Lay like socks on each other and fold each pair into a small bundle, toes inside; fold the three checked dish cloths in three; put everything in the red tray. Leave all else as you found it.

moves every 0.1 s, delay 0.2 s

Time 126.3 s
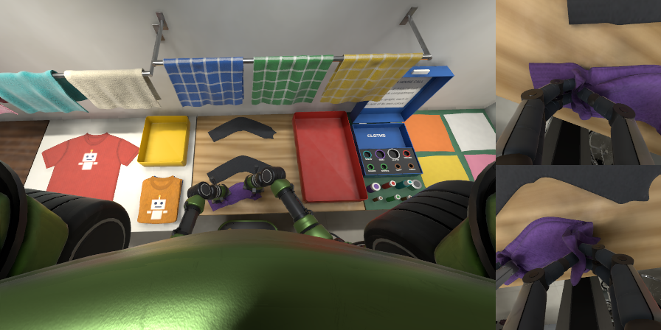C569 R508737310500600500600500496000t500493642i512509645m488509645e562653237 L468750303497600499592503538000t500507641i512489645m488489645e442650223 E500569

R490512502
R491512501
R491512502
R491511501500499500500
R494508500
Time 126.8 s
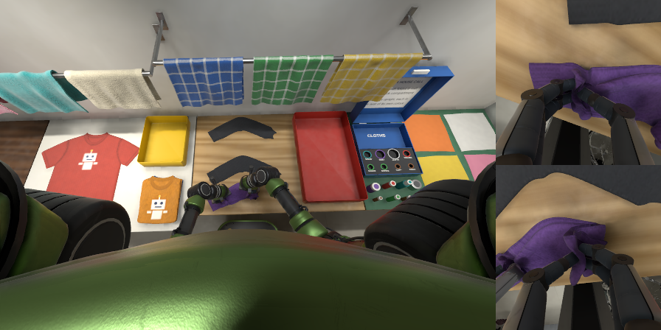C569 R503741311500600500600500499000t500493642i512509645m488509645e561654241 L468750303497600499592503538000t500507641i512489645m488489645e442650223 E500569

hold
hold
R500500500
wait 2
Rt500509496i500492497m500491497
Rt500507498i500494498m500493498
Rt500506498m500494498
Rt500501500i500498499m500498499
Rt500494502i500503501m500504501
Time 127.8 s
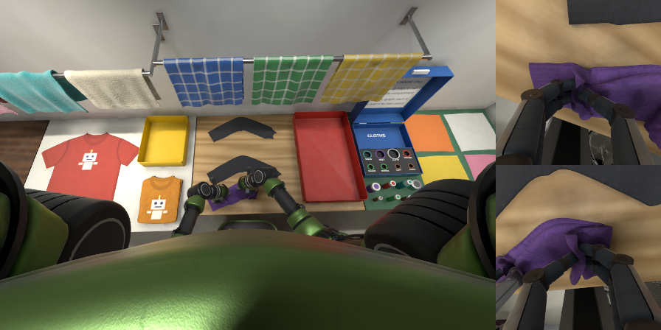C569 R501744312501600500600499499000t500493643i512509646m488509646e559654244 L468750303497600499592503538000t500507641i512489645m488489645e442650223 E500569

Rt500491502i500505501m500506501
Rt500491502i500505501m500506501
Rt500495501m500503500
R500499500t500495500i500505500m500504500
Rt500497500
Rm500503500
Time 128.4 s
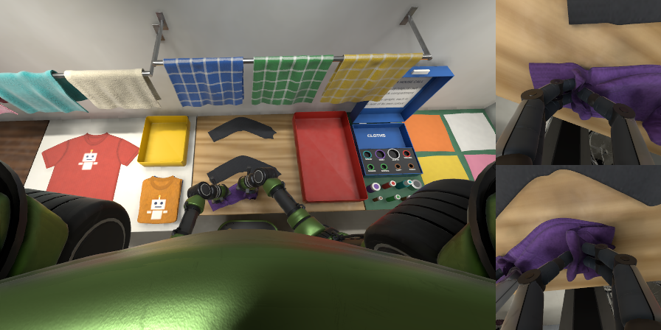C569 R501744312501600500600499499013t500484645i512514647m488514647e559654244 L468750303497600499592503538000t500507641i512489645m488489645e442650223 E500569

hold
Rt500496500i500504500m500504500
hold
R500499499
hold
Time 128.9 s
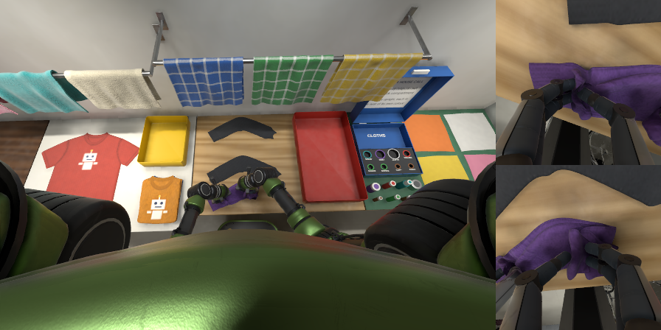C569 R501744312501600500600499499022t500480645i512519646m488519646e559654244 L468750303497600499592503538000t500507641i512489645m488489645e442650223 E500569

R499497499t500498500i500502500m500502500
R498494500t500499500m500502500
R497490500t500498500i500503500m500503500
R496488500
R496489500
